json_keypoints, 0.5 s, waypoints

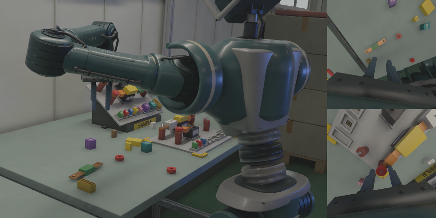R 492 -305 77, -1 -1 -100, 36 93 -1, 36. L 328 268 202, -1 1 -100, -43 -90 0, 28. Base. Camera -612 906 480, 71 -67 -24, -67 -74 7
{"right": {"points": [492.7, -303.7, 196.9, 481.6, -331.2, 77.3, 502.1, -278.8, 76.6]}, "left": {"points": [328.7, 267.6, 321.6, 317.7, 246.6, 201.6, 338.1, 289.8, 201.7]}, "base": [0.0, 0.0, 0.000]}

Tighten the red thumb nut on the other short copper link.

{"right": {"points": [492.8, -304.2, 196.9, 510.6, -326.0, 76.9, 473.1, -283.9, 76.9]}, "left": {"points": [328.5, 267.7, 321.2, 317.5, 246.7, 201.1, 337.9, 290.0, 201.2]}, "base": [-0.2, -0.1, 0.000]}
